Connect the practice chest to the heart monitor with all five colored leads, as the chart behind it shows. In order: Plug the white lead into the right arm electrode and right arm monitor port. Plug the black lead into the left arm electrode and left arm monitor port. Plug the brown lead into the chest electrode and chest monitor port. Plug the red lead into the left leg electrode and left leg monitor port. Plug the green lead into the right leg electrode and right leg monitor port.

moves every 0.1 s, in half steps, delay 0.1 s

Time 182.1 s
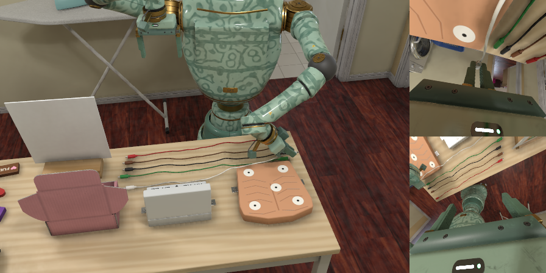C543 R464680535511599502401511512105e407648580 L573762512569571515478501598011e591691537

R527568448512536439500
R530560446514544435500
R532548446514550435500
R530536444516556437500
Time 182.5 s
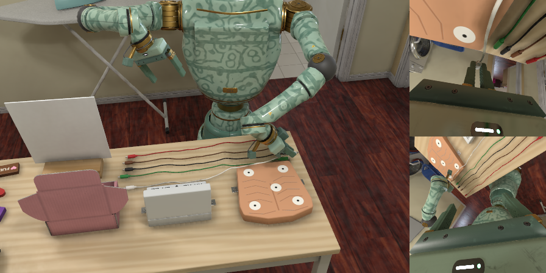C543 R470693523555583501424550543105e399669578 L573762512569571515478501598011e591691537

R524526444518558441500
R520518443520558445500
R516516441523558446500e483550521
R510514441525560448500e485542523
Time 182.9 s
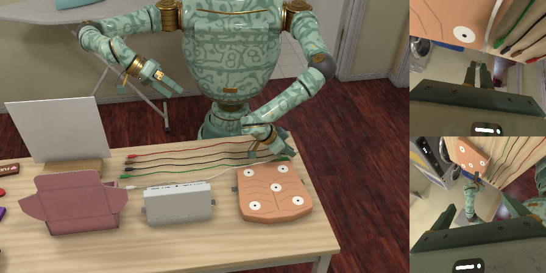C543 R475698510581555482474562574105e395683582 L573763512569571515478501598011e591691537

R504512442527562450500e487538523
R500514446529562452500e489532521
R497520448531560454500e493524514
R495524450535560456500
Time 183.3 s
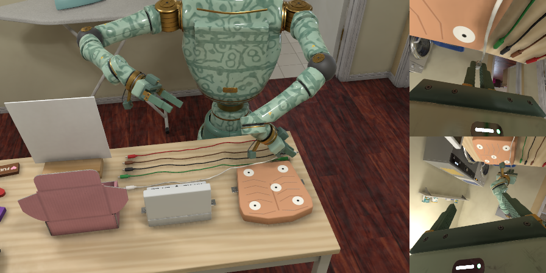C543 R475701498582533454531543585105e393689585 L573763512569571515478501598011e591691537

R491526454535556460500
R492518472524540472500
R497512488513522485500
R497508492507514491500
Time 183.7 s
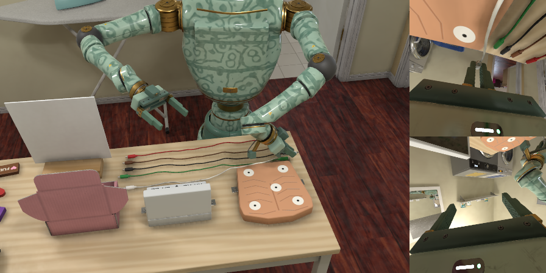C543 R474706491572527436562516576105e393687585 L573762512569571515478501598011e591691537

R497508492508512493500
R498508494510512493500
R502508496510512493500
R508510495507510491500e519426479
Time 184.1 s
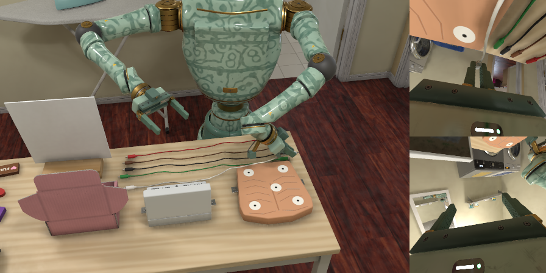C543 R473708489567528431570508571105e394680584 L573763512569571515478501598011e591691537

R496508494508512493500e527406480 Le502500500
R486506493510514493500e527418486
R485510491510516493500
R485528487517528489500
